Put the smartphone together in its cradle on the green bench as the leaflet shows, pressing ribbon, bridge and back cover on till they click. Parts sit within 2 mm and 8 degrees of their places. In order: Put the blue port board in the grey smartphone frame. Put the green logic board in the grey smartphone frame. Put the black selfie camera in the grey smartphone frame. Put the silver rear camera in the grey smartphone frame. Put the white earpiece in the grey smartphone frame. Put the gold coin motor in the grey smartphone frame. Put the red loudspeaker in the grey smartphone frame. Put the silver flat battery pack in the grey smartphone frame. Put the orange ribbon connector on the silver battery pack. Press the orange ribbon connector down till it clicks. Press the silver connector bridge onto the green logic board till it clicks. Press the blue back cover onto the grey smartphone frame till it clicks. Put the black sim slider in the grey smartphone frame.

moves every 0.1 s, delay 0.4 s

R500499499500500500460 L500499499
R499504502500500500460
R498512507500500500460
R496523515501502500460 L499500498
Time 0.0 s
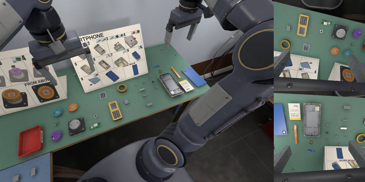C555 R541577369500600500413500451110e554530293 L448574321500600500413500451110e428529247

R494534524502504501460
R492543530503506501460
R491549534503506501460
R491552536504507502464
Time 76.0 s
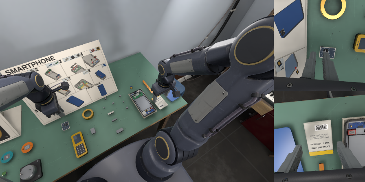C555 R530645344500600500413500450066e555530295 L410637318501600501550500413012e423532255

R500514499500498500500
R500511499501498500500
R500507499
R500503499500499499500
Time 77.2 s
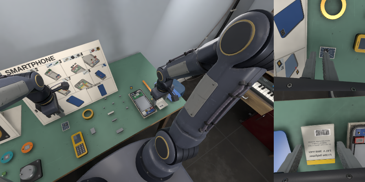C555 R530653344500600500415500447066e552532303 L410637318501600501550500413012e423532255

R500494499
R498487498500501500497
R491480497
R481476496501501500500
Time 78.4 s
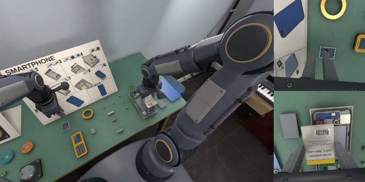C555 R512644341501600500414501449057e551531301 L410637318501600501550500413012e423532256

hold
hold
R500500500
R500501500
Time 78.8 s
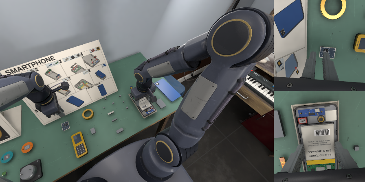C555 R506647340500600500413500450057e547531305 L410637318501600501550500413012e423532255

R500501499
R500501499
R500501499
R500502499
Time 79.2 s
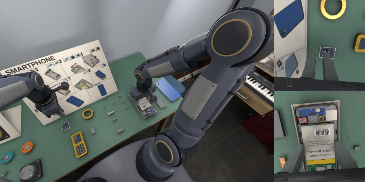C555 R506648340500600500413500450057e547531305 L410637318501600501550500413012e423532255

hold
hold
hold
hold
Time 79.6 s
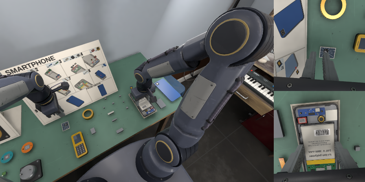C555 R506648340500600500413500450057e547532306 L410637318501600501550500413012e423532255

hold
hold
hold
hold
R500499499500500500505
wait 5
R501498499
R501494499
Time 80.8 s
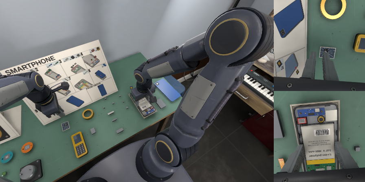C555 R506649340500600500413500450063e546532306 L410637318501600501550500413012e423532255

R500489499
R499486499
R500487499
hold
hold
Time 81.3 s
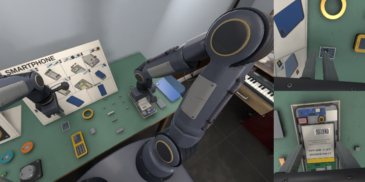C555 R506647340500600500413500450062e548531304 L410637318501600501550500413012e423532255

hold
R502495504500501500460
R504491510500501500460
R508493522500500500460
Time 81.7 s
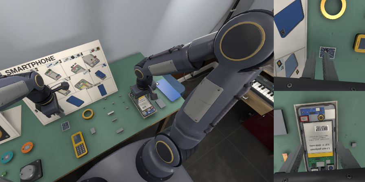C555 R506643340500600500413500450062e549531302 L410637318501600501550500413012e423532256

R511498533500500500463
R515502542
R516504545
R515506541
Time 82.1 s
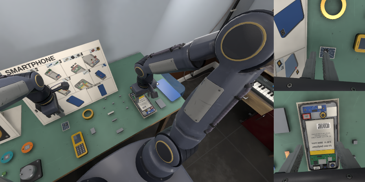C555 R507641342500600500413500451057e550531302 L410637318501600501550500413012e423532255

R512507533
R508508521
R503508509
R501505502
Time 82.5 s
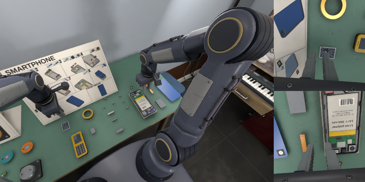C555 R513642359500600500413499451020e547533309 L410637318501600501550500413012e423532255

hold
hold
hold
hold
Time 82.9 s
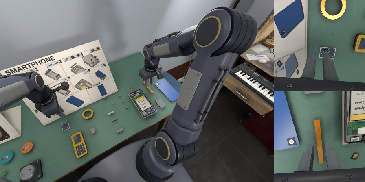C555 R516646369500600500413500451020e544536317 L410637318501600501550500413012e423532255

hold
hold
R499499499
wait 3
R501505499
